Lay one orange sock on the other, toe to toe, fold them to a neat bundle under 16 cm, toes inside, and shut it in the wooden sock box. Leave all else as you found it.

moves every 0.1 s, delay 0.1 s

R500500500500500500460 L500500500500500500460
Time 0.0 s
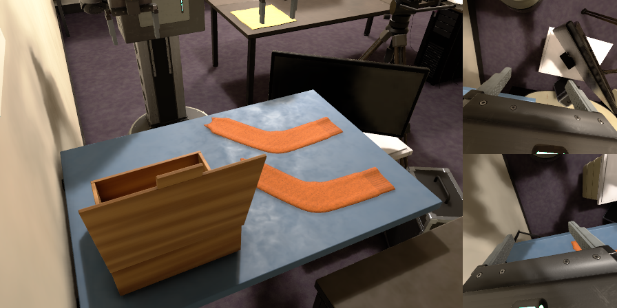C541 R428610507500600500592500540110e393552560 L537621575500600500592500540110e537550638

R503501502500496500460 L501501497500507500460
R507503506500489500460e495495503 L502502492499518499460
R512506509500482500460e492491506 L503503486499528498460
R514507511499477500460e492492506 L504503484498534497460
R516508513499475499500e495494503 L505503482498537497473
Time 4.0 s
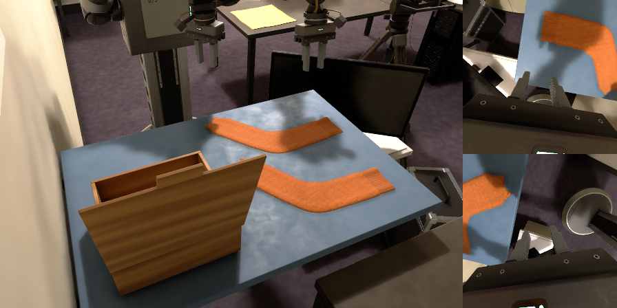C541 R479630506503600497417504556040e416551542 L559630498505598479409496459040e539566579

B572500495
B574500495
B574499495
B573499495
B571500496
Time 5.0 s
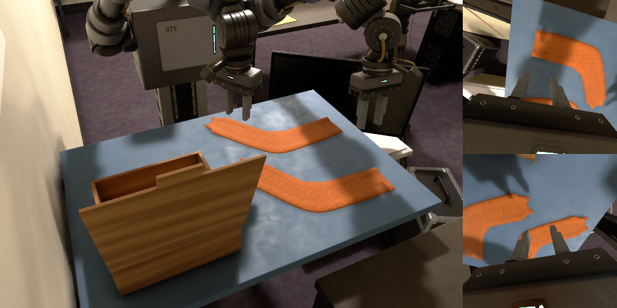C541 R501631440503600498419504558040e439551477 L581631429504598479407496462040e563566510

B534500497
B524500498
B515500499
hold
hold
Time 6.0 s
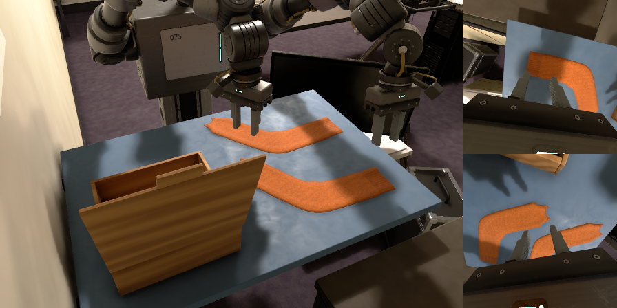C541 R505631427503600498419504559040e444551461 L585630416504598479407496463040e568566494

R500502501 L500501501
R499512501 L503512500
R498525501 L507525500e516516499
R498537502 L511537500
R498543503 L513543500500501500500
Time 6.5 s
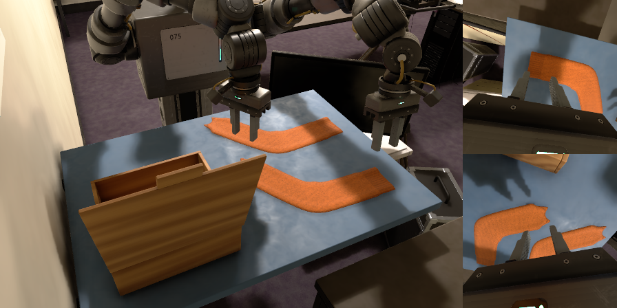C541 R505637427503600497419504559040e444552459 L586637416504598479407496463040e571569494

R498545503 L513545499
R497543503 L511543500e520529500
R498535502 L507534500e516525500
R499524501e500516487 L503524501
R500515501e499513489 L501514500
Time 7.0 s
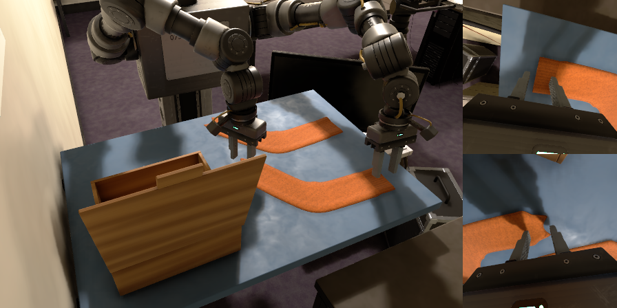C541 R504658428503600498419504559040e444563449 L592658416504598479407496464040e581583493

R499511501e500510493 L499511501
R500507500e501504498 L499506500
hold
hold
hold
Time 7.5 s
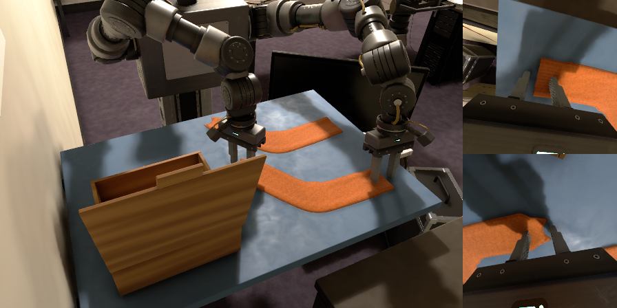C541 R504661428503600497419504559040e444566447 L591660416504598478407496464040e582584493

R503502498 L497503498
R506503496500500500482 L494503497500500500482
R508503494 L491503496
R509503493500500500467 L491503496500500500470
R507503494 L494504497
R503503497 L497504498
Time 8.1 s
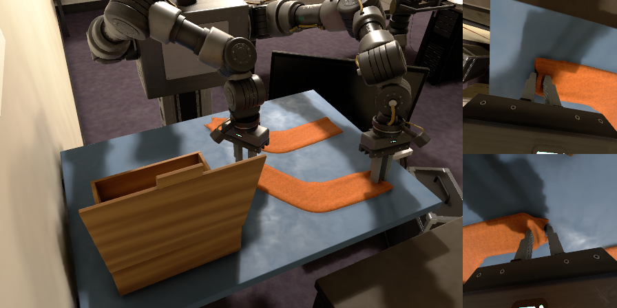C541 R507661426504600497419505559014e447567448 L588660415504597478407496464006e581584492

hold
hold
hold
L500504500501500500495
hold
